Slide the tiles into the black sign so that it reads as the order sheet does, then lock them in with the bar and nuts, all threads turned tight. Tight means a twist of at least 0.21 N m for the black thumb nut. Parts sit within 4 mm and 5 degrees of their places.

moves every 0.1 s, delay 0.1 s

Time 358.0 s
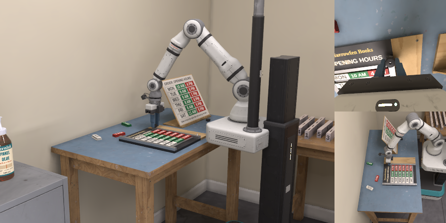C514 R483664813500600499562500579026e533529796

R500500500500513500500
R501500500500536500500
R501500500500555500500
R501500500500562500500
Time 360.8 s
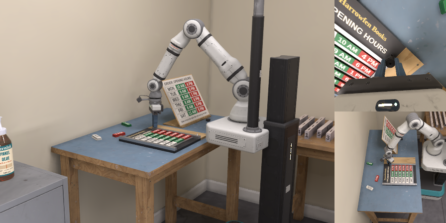C514 R482664813500600500500500600025e533529796

hold
hold
hold
R501500499499500499510
hold
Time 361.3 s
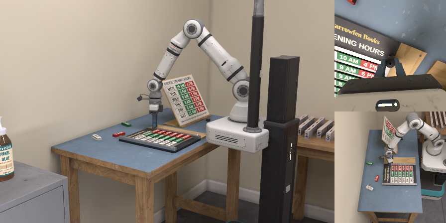C514 R482664813499600500514500599025e533529796

hold
R500500500500499500500
hold
hold
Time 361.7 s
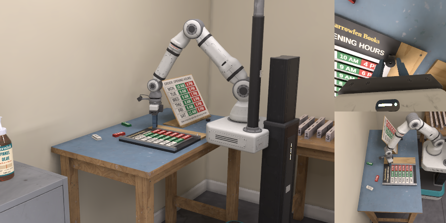C514 R483664813500600499514500599035e533529796

R500499500500488500500
R500499500500466501500
R500500500500448501500
R501500500500441500500
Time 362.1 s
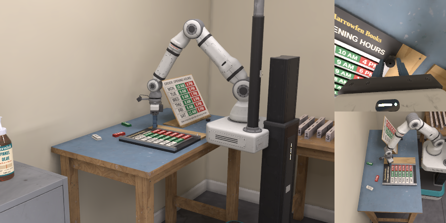C514 R483664813500600500494500600035e533529796

R501500500500440500500
R500500500500441500500
R500500500501441501500
R500500500501440501500
